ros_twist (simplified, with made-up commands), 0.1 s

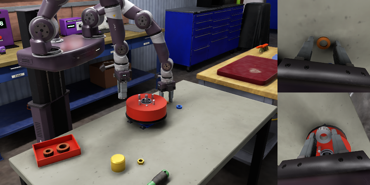R 337 -26 166, -1 0 -100, -68 73 0, 40. L 466 280 14, 0 0 -100, 67 74 0, 51. Base. Camera 869 -1058 668, -36 84 -40, 92 39 -1

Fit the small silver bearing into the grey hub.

right_twist: {linear: {x: 0.161, y: 0.131, z: 0.075}, angular: {x: -0.01, y: 0.01, z: -0.58}}
right_gripper: {position: 0.030}
left_twist: {linear: {x: 0.000, y: 0.000, z: 0.000}, angular: {x: 0.00, y: 0.00, z: 0.00}}
left_gripper: {position: 0.051}
cmd_vel: {linear: {x: 0.000, y: 0.000}, angular: {z: 0.00}}
